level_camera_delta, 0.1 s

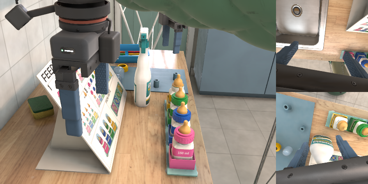R 117 312 906, 0 100 0, 37 0 -93, 66. L -68 223 369, 0 100 0, 20 0 98, 110. Base. Camera 1430, 1 48 88, 100 -2 0

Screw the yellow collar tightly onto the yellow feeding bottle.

R490502530500481500500 L500500500 B500500500
